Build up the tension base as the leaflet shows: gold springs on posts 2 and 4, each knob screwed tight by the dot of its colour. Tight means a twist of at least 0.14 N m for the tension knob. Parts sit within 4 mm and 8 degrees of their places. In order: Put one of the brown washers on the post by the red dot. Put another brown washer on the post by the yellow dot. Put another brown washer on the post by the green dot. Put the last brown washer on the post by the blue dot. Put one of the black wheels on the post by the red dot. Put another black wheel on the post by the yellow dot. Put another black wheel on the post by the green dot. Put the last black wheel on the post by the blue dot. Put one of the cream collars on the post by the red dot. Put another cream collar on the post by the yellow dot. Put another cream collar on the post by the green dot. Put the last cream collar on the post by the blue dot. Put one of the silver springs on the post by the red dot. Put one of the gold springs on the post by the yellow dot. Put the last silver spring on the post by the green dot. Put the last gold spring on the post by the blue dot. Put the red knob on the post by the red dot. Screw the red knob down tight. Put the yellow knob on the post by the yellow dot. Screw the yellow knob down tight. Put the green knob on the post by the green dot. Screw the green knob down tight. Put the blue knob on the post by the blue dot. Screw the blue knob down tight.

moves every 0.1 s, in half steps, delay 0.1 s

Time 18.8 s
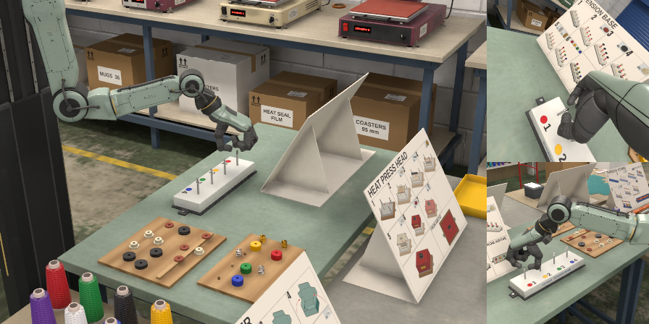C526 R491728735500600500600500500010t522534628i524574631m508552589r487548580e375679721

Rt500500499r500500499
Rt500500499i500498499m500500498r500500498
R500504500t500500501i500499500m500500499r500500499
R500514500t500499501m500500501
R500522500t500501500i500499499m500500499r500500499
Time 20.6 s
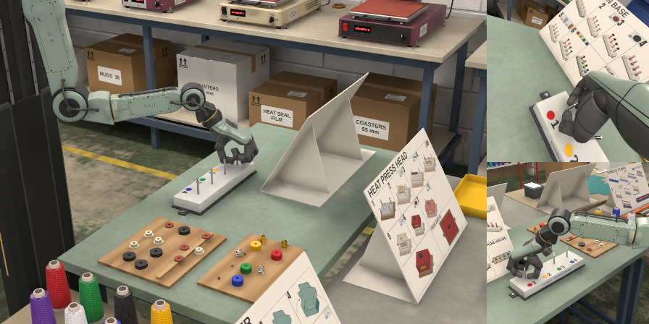C526 R491738735500600500600500500007t522537629i524575630m508552590r487548580e375679721

Rt500494500
hold
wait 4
R500498500
hold
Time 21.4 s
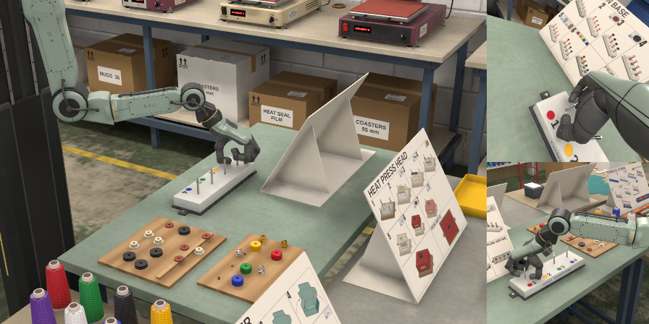C526 R491738735500600500600500500018t522530629i523583630m508552590r487548580e375679721

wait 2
Rt500501500i500499500
Rt500503499i500497499m500500497r500500497
R500498500t500501500i500499500m500501500r499500500
Rt500503499i500498499m500500498r500500498
R500494500t500499501i500501501m500500502r500500502
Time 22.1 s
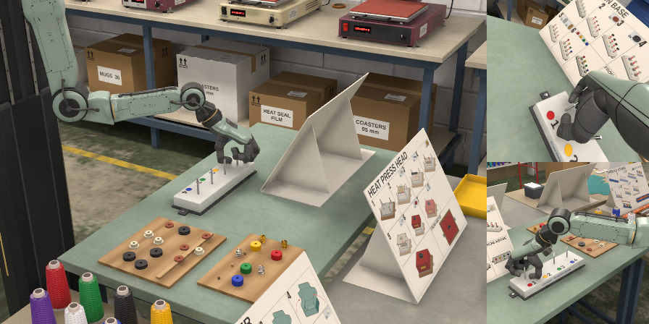C526 R491737735500600500600500500016t522532628i523581630m508552588r486548578e375679721

R498486499
R498472499
R500456500
R493450487
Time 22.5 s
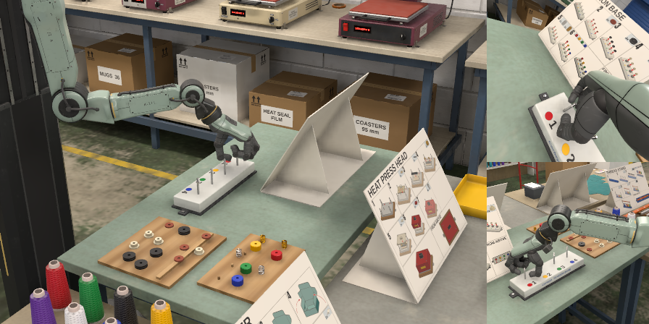C526 R490734735500600500600500500017t522531629i523582631m508552590r486548580e375679721

R480454465
R465466441
R455478422
R448490414
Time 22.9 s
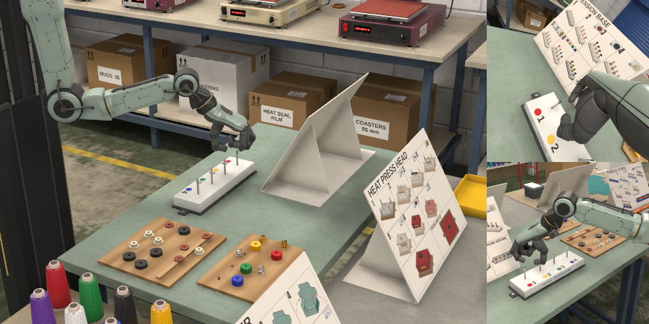C526 R486724728500600500600500500017t522531629i523582631m508552590r486548580e371679720

R447496412
R448498413
R448500413
R448504413
